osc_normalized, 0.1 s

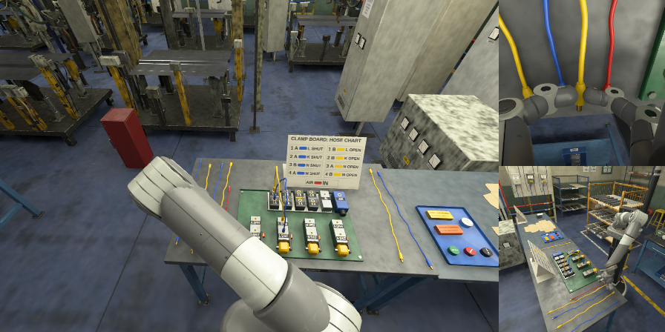R 515 206 44, -8 -6 -100, -33 -94 8, 5, tips 0 -17 158, 30 107 170, 0 11 161, -30 103 172. Base. Head -13 45. Camera 20 139 994, 69 -16 -71, -22 -97 0

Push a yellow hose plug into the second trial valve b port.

[-0.032, 0.025, 0.139, 0.000, 0.000, 0.000, 1.00, 0.000, 0.000, 0.000, 0.000, -0.014, 0.007, 0.000, 0.000, 0.000, 0.000, 0.000, 0.000, 0.000, 0.000, 0.000, 0.000, 0.000]
